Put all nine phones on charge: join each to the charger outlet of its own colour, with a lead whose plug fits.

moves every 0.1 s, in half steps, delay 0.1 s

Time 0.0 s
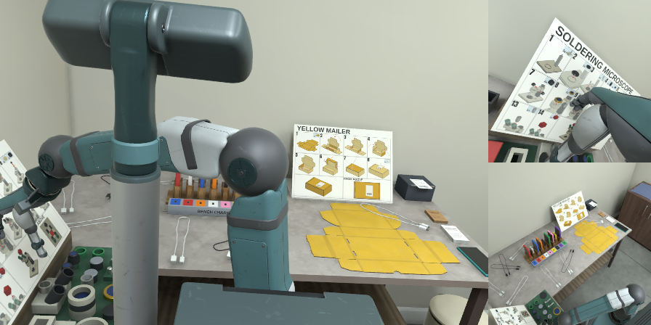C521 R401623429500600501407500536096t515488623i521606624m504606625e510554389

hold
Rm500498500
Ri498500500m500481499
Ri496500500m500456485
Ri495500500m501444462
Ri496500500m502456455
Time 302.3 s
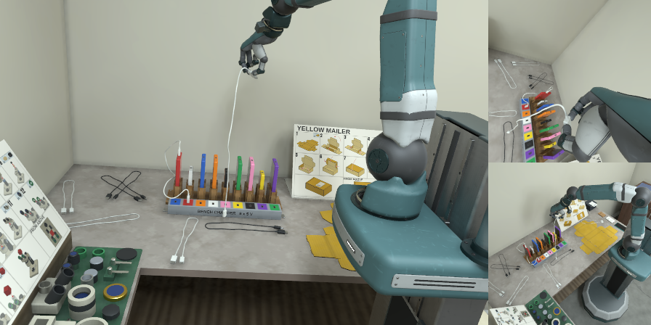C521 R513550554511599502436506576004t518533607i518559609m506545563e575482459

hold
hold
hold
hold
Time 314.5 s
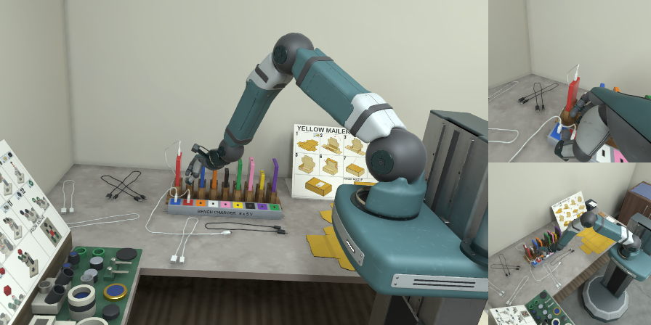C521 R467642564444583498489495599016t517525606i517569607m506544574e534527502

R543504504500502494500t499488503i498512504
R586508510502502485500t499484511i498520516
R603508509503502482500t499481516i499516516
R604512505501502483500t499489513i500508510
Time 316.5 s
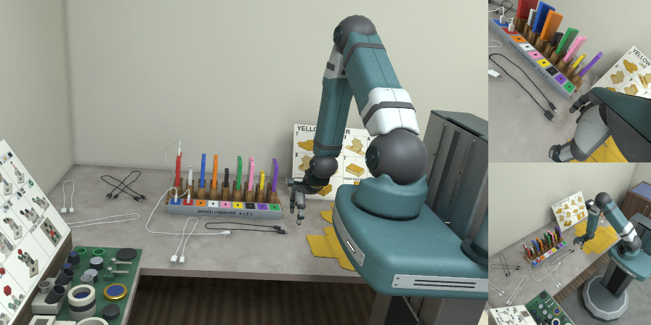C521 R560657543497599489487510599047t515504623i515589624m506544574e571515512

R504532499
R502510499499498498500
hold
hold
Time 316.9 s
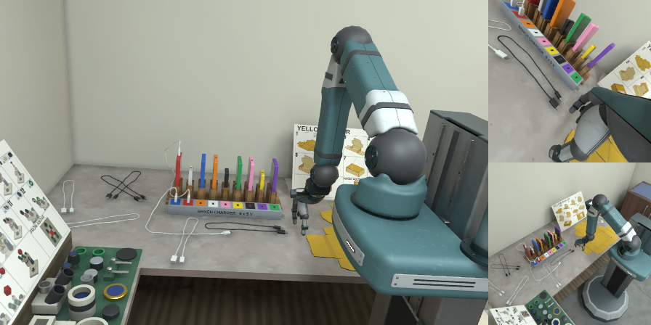C521 R562664542502599486482514597047t515504623i515589624m506544574e571520516

hold
hold
R494512508500498500500
R487524514
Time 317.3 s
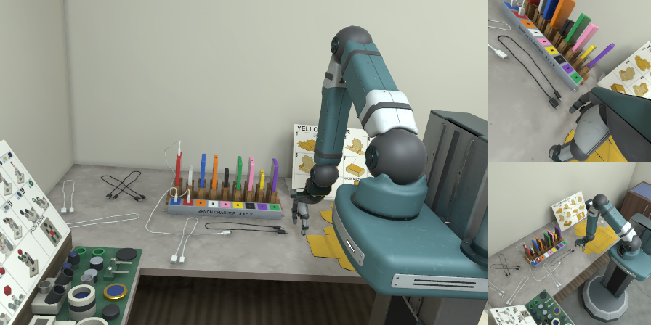C521 R562664542503599486482514597047t515504623i515589624m506544574e571520516

R486526515500498500500
R489522512500498500500
R493520506500498500500
R498522501
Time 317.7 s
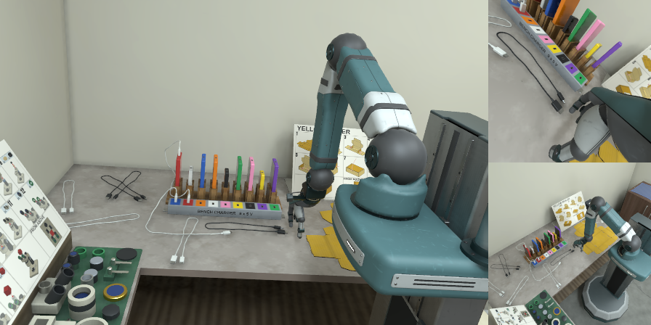C521 R560669545503599486480514597047t515504623i515589624m506544574e569525519

R500518500
R498512501
R490504501500498500500
R483500499500494500500
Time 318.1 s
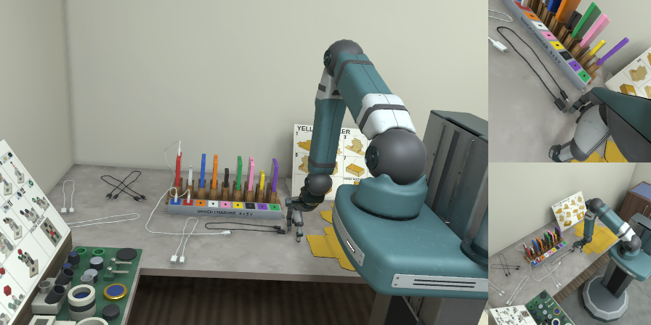C521 R560673545503599486480514597047t515504623i515589624m506544574e568529521

R486500494
R493500492
R493500492500498500500
R489500493500496500500
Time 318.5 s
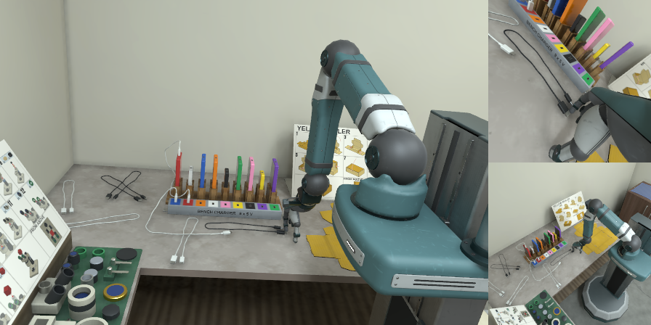C521 R557673544503599486477514596047t515504623i515589624m506544574e566529520

R488500489500496500500
R491500482500496500500
R496498478
R498498478500498500500
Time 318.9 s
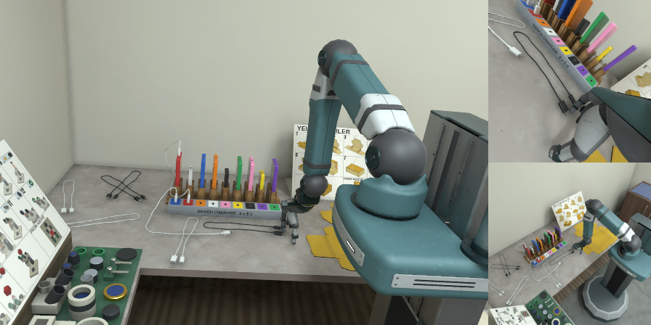C521 R555673542504599486475514596047t515504623i515589624m506544574e565529520

R499496490
R501490502
R502480506500502500500
R505470509502502501500t500502498i500497495
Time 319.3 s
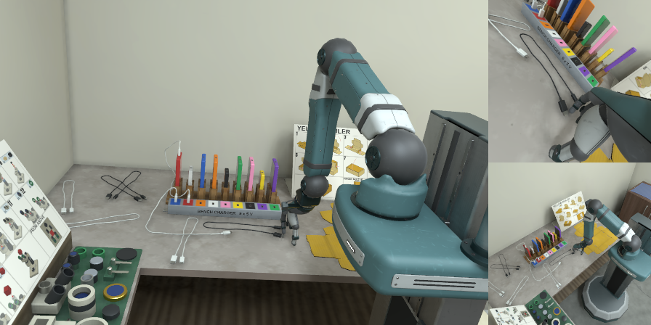C521 R555672539504599487474514595047t515504623i515589624m506544574e564528519

R513466515511504503500t501508492i501489483
R521468521520508505500t501512484i501489484
R525472522523510506500t500511485i501491488
R523476520523508506500t500509490i501492497
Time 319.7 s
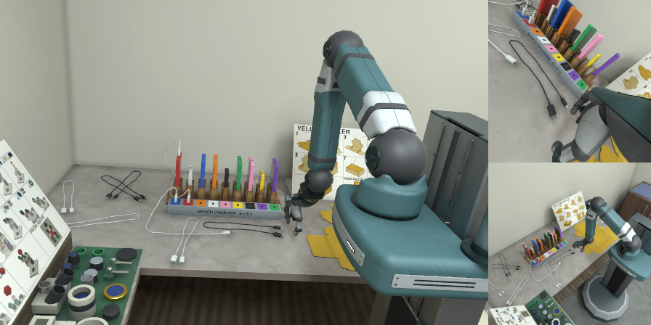C521 R557666543501600494477506597034t516512616i516578611m506544574e567523517

R516486512513504502500t500508496i500495499
Rt501505499i501495500
Ri500498500
hold
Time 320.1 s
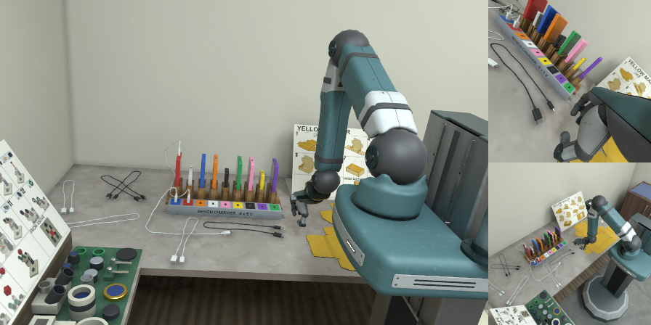C521 R561662546499600505481495598020t516522606i517571607m506544574e570523517

Rt500501500
R494506500501500502500t499499500i500498500
R468530503499504511500t500501500i500499500
R441552505497510520500i500501500
